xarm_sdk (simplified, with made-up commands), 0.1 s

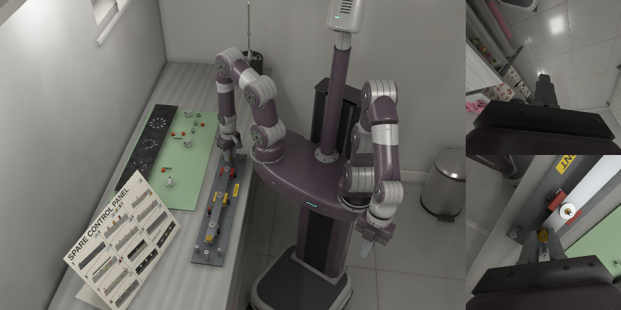R 22 -412 889, 0 2 -100, 98 -19 0, 22. L 288 331 1143, 22 0 -98, 0 100 0, 0. Base. Camera 1127 557 2309, -55 -47 -69, -63 78 -3
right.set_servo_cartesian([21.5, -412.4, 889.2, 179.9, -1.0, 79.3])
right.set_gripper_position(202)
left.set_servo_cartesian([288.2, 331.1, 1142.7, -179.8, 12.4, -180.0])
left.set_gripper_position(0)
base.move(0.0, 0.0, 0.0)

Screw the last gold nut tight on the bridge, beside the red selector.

right.set_servo_cartesian([20.4, -415.3, 889.6, 180.3, -0.7, 52.3])
right.set_gripper_position(150)
left.set_servo_cartesian([287.7, 330.2, 1143.2, -179.9, 12.5, -180.0])
base.move(-0.2, -0.1, 0.0)
